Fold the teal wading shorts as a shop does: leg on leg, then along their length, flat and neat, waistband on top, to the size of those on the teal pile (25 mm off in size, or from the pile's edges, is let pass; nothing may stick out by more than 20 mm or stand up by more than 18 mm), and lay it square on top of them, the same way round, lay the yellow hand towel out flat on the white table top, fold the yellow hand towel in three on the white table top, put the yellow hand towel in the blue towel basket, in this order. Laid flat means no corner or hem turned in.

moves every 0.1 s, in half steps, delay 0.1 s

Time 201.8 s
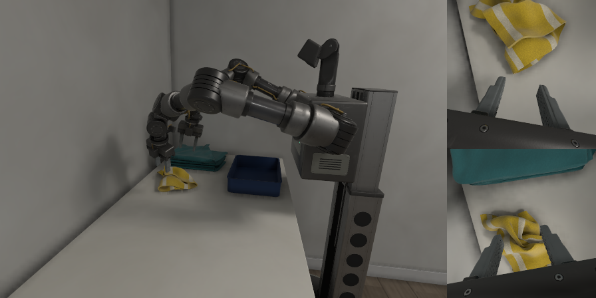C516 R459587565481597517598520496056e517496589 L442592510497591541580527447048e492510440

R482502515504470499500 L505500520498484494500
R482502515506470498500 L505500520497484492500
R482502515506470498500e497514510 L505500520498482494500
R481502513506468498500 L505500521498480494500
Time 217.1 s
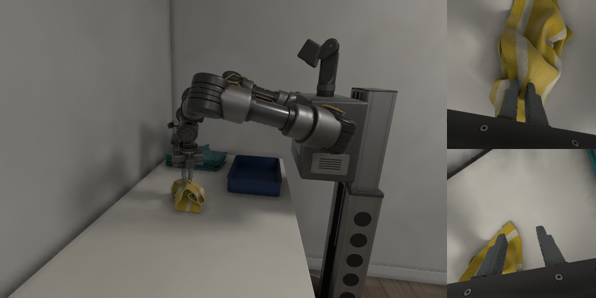C516 R451596546480598503538505592044e510510582 L469601493495599516595500530011e492512427

R504512486494530496500
R502512487494532494500
R502512487494532494500
R504512488494530496500
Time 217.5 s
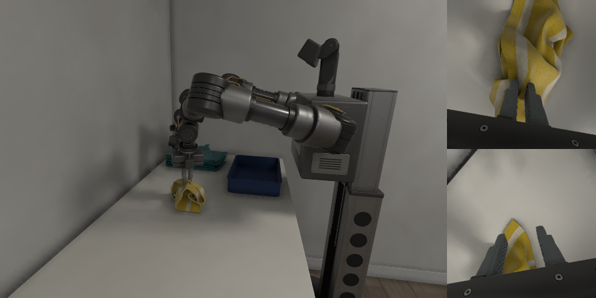C516 R452598544484599503557507582044e509513579 L469601493495599516595500530011e492512427

R504512488494530496500
R504512488496530495500
R502514489496530495500
R504516486496530495500
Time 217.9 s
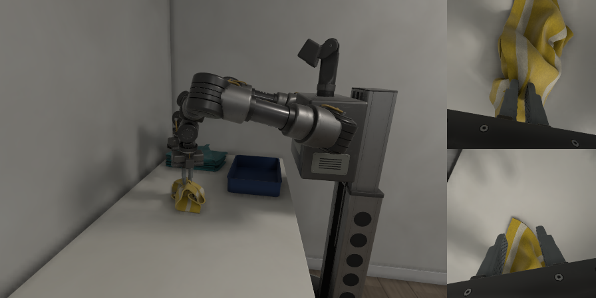C516 R452601541489599502575507566044e508516576 L469601493495599516595500530011e492512427

R502514489496530495500
R504514486496532495500e498514484
R504516488496536495500e499508479
R504516486496538495500e498512475
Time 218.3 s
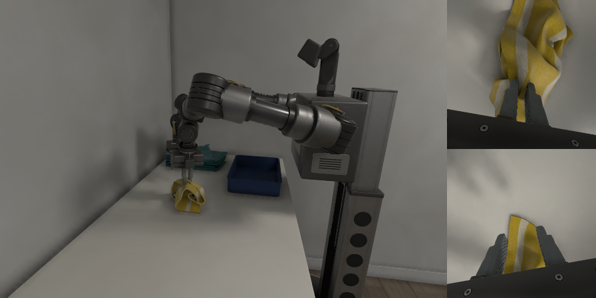C516 R453604538492600501588506548044e507520572 L469601493495599516595500530011e492512427

R501516485496540495500e498516475
R504520486497540492500e498518471
R504522488498538494500e498518471
R502524489498534494500e499520473
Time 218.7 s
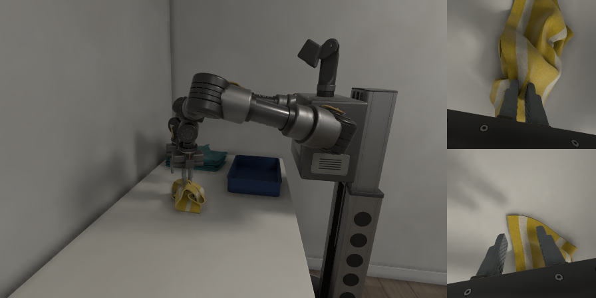C516 R453607536496600501597503526044e507522567 L469601493495599516595500530011e492512427

R501524491499528496500
R502528493499520496500
R501532497499512498500
R502536499
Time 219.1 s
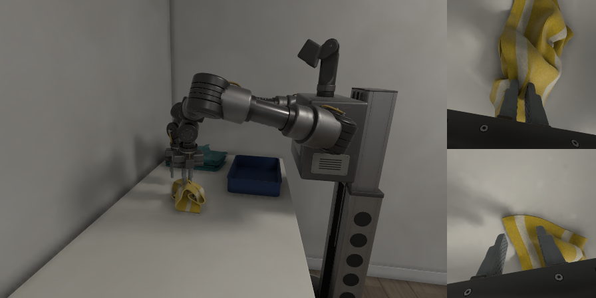C516 R454613534500600500600500505044e506527563 L469601493495599516595500530011e492512427

R500536500
R500530500
R500522500
R500512500
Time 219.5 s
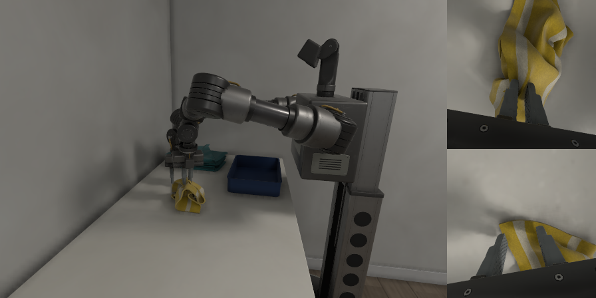C516 R454619534500600500600500504044e506532562 L469601493495599516595500530011e492512427

hold
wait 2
R500504500
R500510500
hold
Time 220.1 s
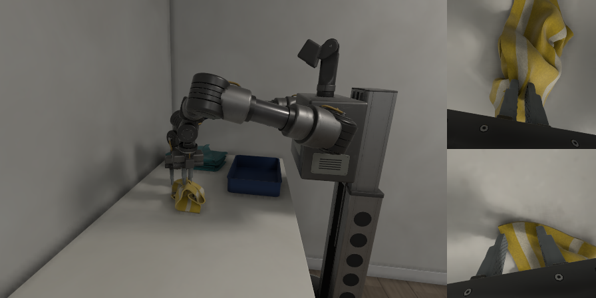C516 R454620534500600500600500504044e506533562 L469601493495599516595500530011e492512427

R500504500
hold
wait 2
R502504499
R502506499
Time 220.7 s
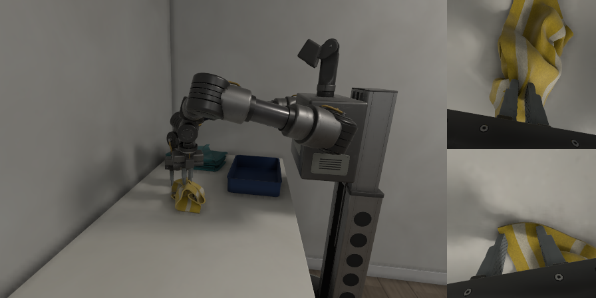C516 R454622534500600500600500504044e506534562 L469601493495599516595500530011e492512427

hold
hold
R500504500500500500490
hold
hold
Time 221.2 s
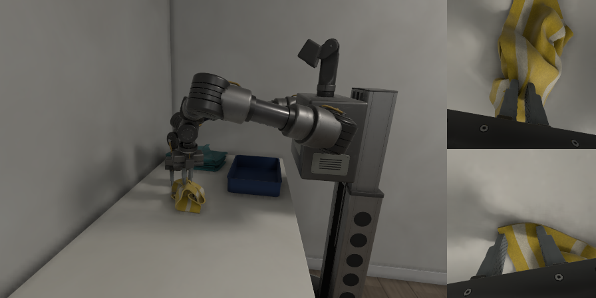C516 R454622534500600500600500504044e506534562 L469601493495599516595500530011e492512427

hold
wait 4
R501502502500500500490
hold
hold
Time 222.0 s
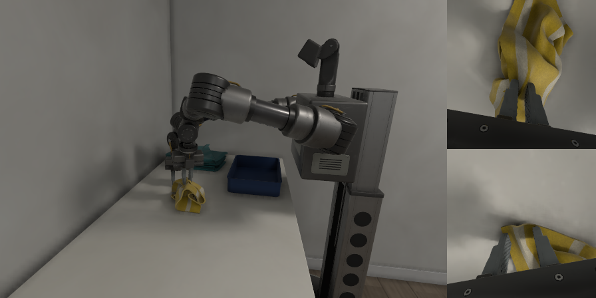C516 R454622534500600500600500504033e506534562 L469601493495599516595500530011e492512427

hold
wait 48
R500504500500500500490
hold
hold
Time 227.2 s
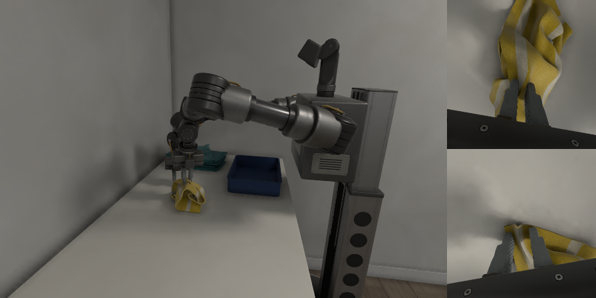C516 R454622534500600500600500504024e506534562 L469601493495599516595500530011e492512427

R500502500500500500497
hold
hold
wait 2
R500502500500500500493
